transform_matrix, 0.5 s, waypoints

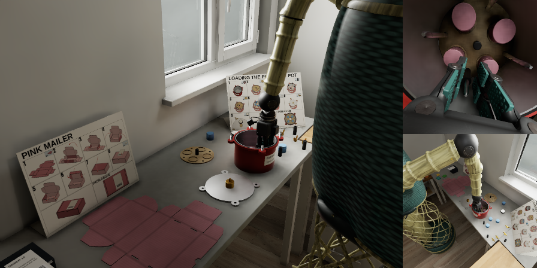R 633 -195 80, 0 0 -100, 32 -95 0, 23. Base. Camera -343 756 810, 76 -49 -44, -54 -84 0
matrix: 0.948 0.318 0.002 0.633 0.318 -0.948 0.004 -0.195 0.003 -0.003 -1.000 0.080; gripper: 0.023
base: 0.000 0.000 0.000

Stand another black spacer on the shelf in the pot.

matrix: 0.948 0.318 0.005 0.632 0.318 -0.948 0.002 -0.213 0.005 -0.001 -1.000 0.174; gripper: 0.044
